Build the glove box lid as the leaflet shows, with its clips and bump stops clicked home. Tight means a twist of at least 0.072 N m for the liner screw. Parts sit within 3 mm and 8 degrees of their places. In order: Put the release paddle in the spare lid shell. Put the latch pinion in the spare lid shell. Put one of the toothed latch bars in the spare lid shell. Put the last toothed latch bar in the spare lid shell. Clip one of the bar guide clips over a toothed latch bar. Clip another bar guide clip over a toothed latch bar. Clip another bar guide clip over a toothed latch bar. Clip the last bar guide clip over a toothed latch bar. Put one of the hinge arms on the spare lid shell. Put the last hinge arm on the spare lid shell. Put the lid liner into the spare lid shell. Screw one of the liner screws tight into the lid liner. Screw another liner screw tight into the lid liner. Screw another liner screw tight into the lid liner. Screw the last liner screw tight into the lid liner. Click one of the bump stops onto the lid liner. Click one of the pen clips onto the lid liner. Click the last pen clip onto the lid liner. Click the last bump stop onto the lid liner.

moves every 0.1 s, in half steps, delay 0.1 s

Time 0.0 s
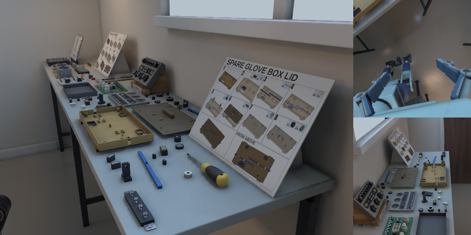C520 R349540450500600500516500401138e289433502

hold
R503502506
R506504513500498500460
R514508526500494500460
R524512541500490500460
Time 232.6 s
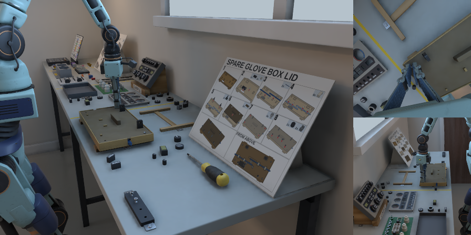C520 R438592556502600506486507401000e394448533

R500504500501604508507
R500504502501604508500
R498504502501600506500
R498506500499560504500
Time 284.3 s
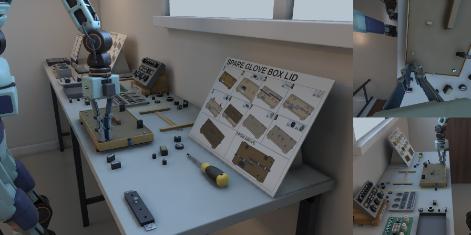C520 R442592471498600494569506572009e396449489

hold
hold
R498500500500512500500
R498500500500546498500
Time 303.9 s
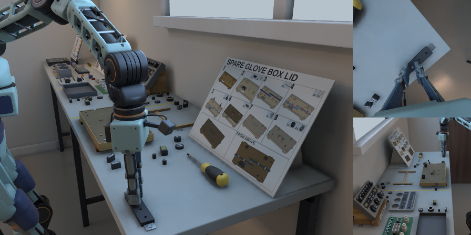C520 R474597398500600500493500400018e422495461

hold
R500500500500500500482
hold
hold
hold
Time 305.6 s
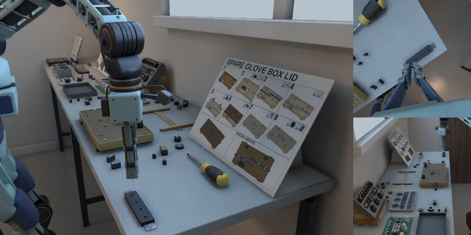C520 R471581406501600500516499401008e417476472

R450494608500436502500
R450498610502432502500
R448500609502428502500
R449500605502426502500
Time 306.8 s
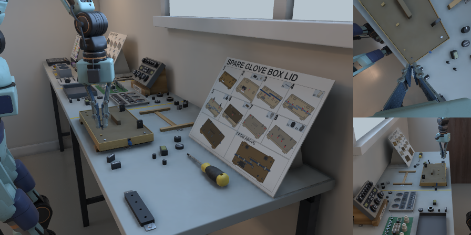C520 R439579473500600500597500523008e385442496

R455500594502428500500
R452500598502426500500
R452500600502426502500
R451500602502428502500
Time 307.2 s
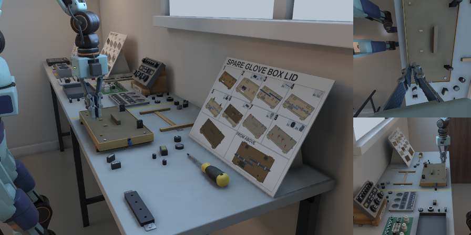C520 R429580494500600500570500572008e377438500

R451500606502428500500
R450500608502430500500
R448500609502432500500
R448500607502438502500
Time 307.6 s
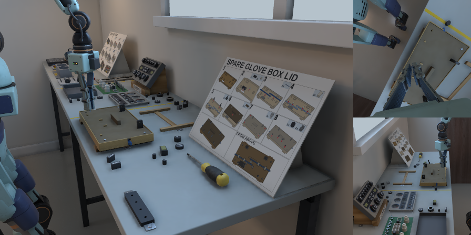C520 R419579518500600499522501598008e371436505

R451506602502446502500
R457514590502456502500
R469528566502468500500
R482536540502480500500
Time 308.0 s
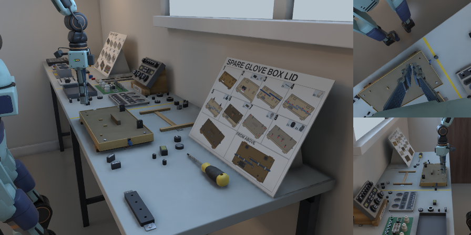C520 R409582539499600499483501599008e373438512

R491534517502490502500
R499524504e518510517
R502512500e505506509
Re500500502
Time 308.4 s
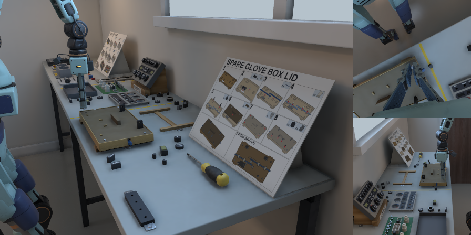C520 R407588542499600500476500597008e377440516

hold
hold
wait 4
R504504501498500500500
R506506501496500499500
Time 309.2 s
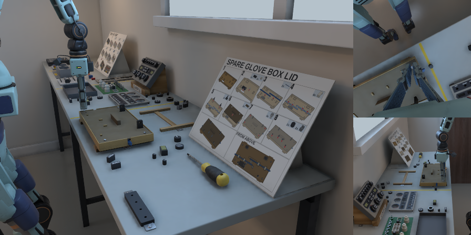C520 R407588542499600500476500597008e378440516

R506508503494500499500
R506508501
R502508500
R500508500
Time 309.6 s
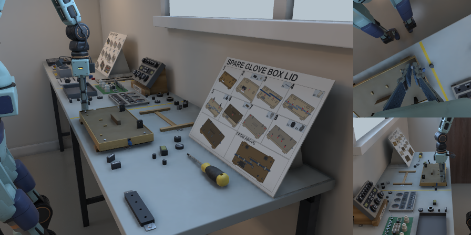C520 R409590543499600496476503597008e379442519

R500508500
R500508500
R500508500
R500506498
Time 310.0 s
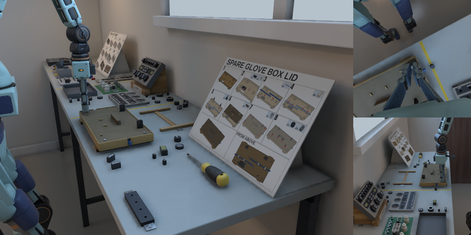C520 R408592543499600497476503597008e381443520

R500500500
hold
hold
hold
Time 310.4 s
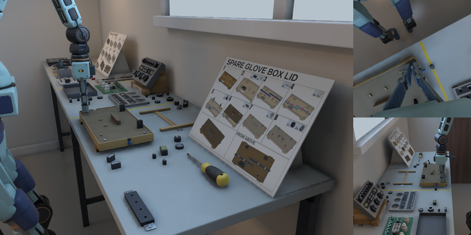C520 R408592543499600497476503597008e381442520

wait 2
R500500498504538501506
R500500498506578499500
R500500498504602501500
R500500498500612502500
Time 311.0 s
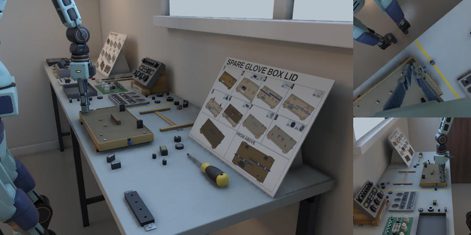C520 R408592542499600500514500599008e380442520

R500500498499616504500
R500500498499616506500
R502502498497616506500e490504527
R500502498495616505500
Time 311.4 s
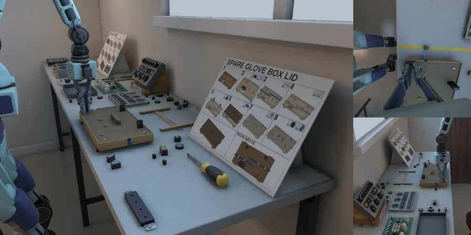C520 R409592542496600503585502552008e378442523

R500502498495616505500
R500502498495614505500
R500502498493618507500
R500502498493616505500
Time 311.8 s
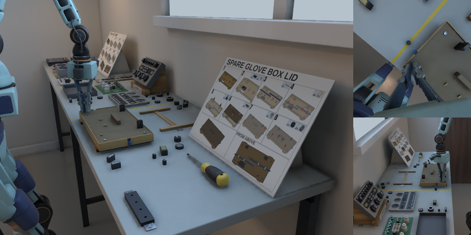C520 R409592542495600503594506467008e375443528

R500502498493616505500e482506534
R500502498493616503500
R500502498491616505500
R500502498491618505500
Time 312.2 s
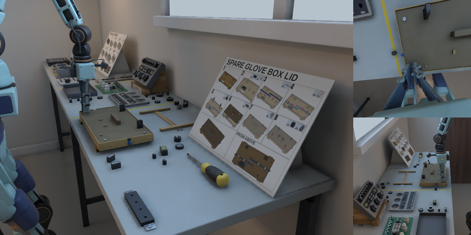C520 R409592542494600503534505406008e371444535

R500502498493616503500
R500502498493618503500e478512537
R500502498491616503500
R500502500491614505500
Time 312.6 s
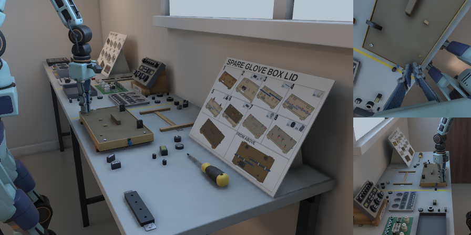C520 R409592542494600504448500414008e367447542

R500502500491616505500
R500502500493616503500
R500504500491616503500e475522543
R500504500493614503500
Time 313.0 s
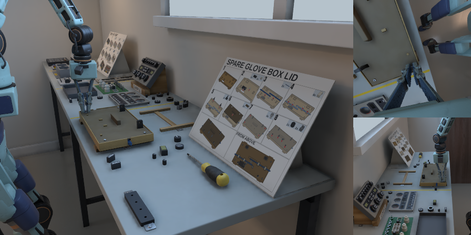C520 R409592542494600503401495486008e362450550

R500504500493606503500e477526543
R502504498493588503500
R502504500495552503500
R502502498498518500500
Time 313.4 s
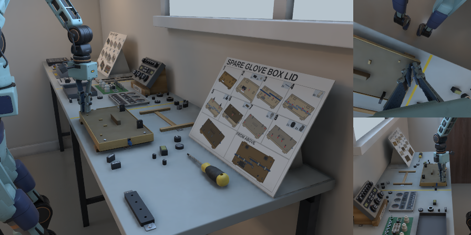C520 R409592542494600503417493555008e358455557

hold
hold
R502502498500498500510
R502500498500492500505
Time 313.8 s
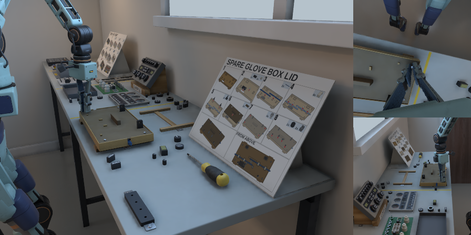C520 R409592542494600503419494558008e358455557

R502500498500460498500
R500500500502424498500
R500498500507402497500
R500498500507388497500e522478463
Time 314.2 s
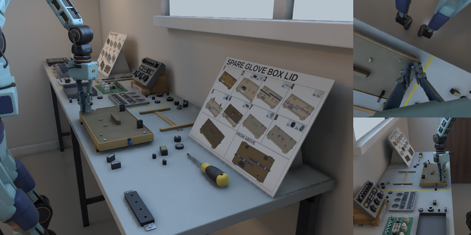C520 R409591542494600502403494523013e361451552

R498500500507384497500
R498500502507382497500
R500500500507384497500
R500500500507382497500
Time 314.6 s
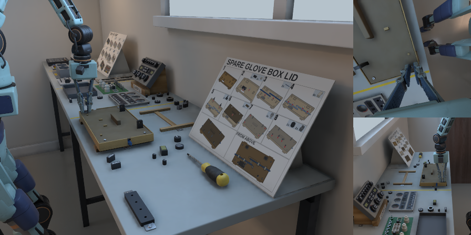C520 R409591542494600503420497440013e366447544

R500500500507384497500e519488467
R500500500507384497500
R500500500507382497500
R500500500507384497500
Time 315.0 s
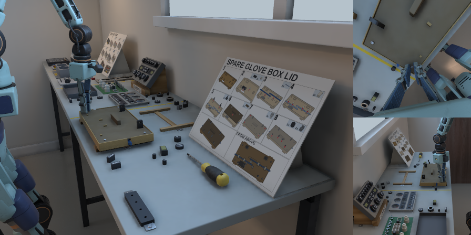C520 R409592542494600502496502400013e371444536

R500498500509384497500e517494472
R500500500507386497500
R500500500507384497500
R500500500507384497500
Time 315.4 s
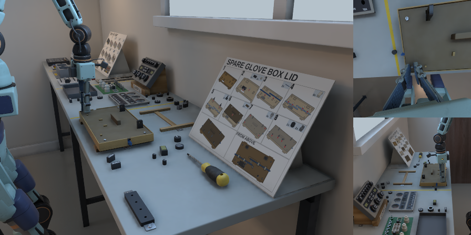C520 R409592542494600502575506434013e374443530

R500500498507384497500
R500500500507382497500
R500500500507384497500
R500500500507386497500
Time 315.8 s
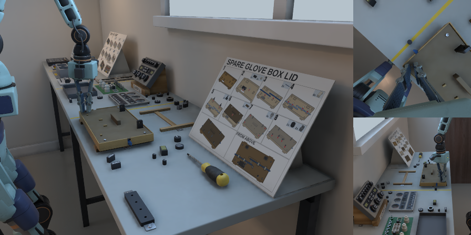C520 R409592542494600502598505517013e378443524

R500500500507384497500
R500500500509386497500e512500478
R500500500509384497500
R500500500507386497500
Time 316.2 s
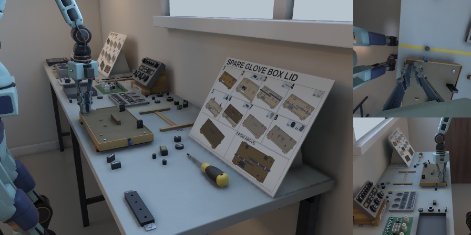C520 R409592542494600503550501586013e381443519

R500500500507394497500
R500500500507412497500
R500500500504448499500
hold
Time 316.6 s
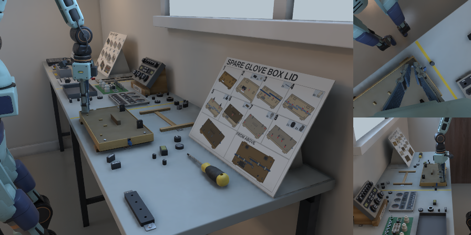C520 R409591542494600503480496598013e384443514

hold
hold
R500502500500500500495
hold
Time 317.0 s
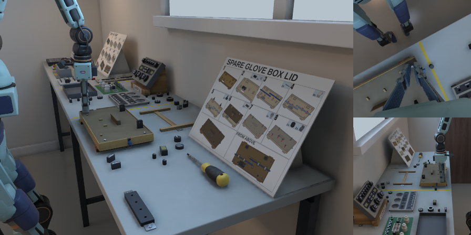C520 R409592542494600503477496597013e384443514

R500500500
hold
R500500498498522500497
R498500498496558501500
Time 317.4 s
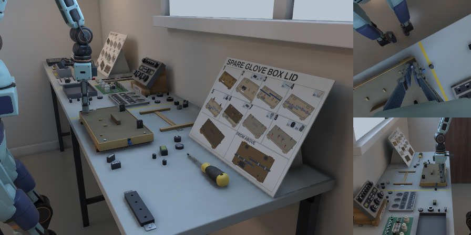C520 R409592542494600503483496598008e384443515

R498500498493588503500
R498500498493606503500
R498500500493614503500
R500500500493618505500e481500533
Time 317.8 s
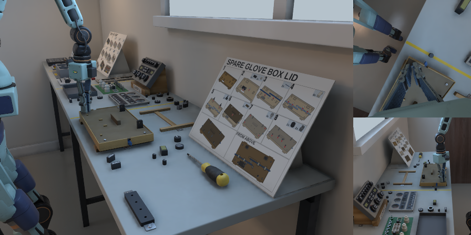C520 R409592542495600503555500583008e381443519

R500500500491616505500
R500500500491616505500
R500500500493616503500
R500500500493616503500
